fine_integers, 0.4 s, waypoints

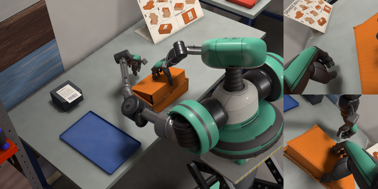R 491 -15 908, -12 0 -99, 96 26 -12, 86, tips 15 0 126, 21 99 126, 4 103 125, -13 96 121, -27 92 108. L 686 7 849, 3 -5 -100, -56 83 -6, 15, tips 16 -32 124, 21 -61 125, 4 -61 125, -12 -62 122, -28 -64 109. Base. Camera -550 807 2140, 59 -39 -70, -60 -79 -6
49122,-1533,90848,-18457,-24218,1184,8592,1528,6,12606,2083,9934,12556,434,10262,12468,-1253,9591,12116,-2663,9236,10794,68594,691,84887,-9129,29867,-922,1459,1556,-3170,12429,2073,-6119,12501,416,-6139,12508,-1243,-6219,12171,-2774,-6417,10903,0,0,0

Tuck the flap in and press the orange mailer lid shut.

48046,-1635,87625,-18331,-24043,1551,7865,1532,244,12692,2077,9508,12624,431,9752,12574,-1252,10072,12116,-2762,10032,10495,68670,692,84902,-9128,29865,-921,1453,1586,-3177,12383,2125,-6194,12541,418,-6156,12515,-1245,-6275,12169,-2767,-6410,10904,0,-1,-1
